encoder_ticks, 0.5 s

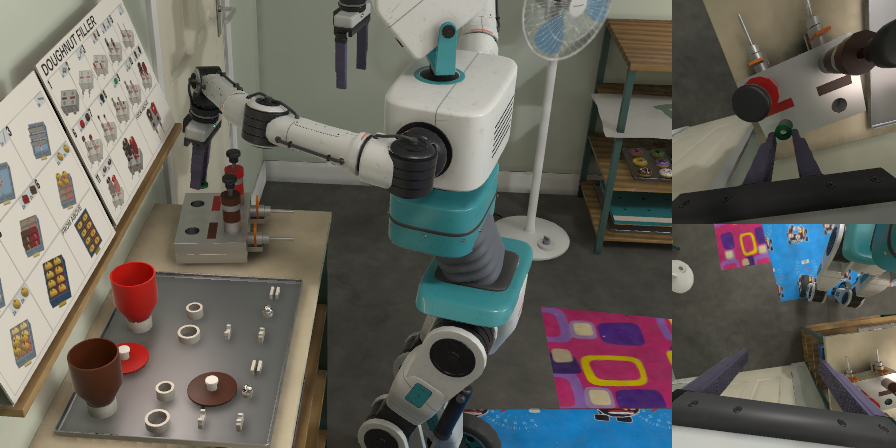R joints -13 130 24 109 -51 84 -150, 382 -336 298, 0 0 -100, 0 100 0, 128. L joints 94 -4 -101 40 94 -80 54, 631 18 123, 16 3 -99, -17 99 0, 29. Torso joints 355. Base. Camera -351 1618 1128, 31 -79 -52, -93 -37 1
1898,3528,2327,3288,1467,3001,344,128,3118,2006,894,2508,3117,1139,2664,29,355,0,0,2048

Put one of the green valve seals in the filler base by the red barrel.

1897,3528,2327,3287,1467,3001,344,128,3066,1978,891,2427,3093,1174,2610,0,355,0,0,2048
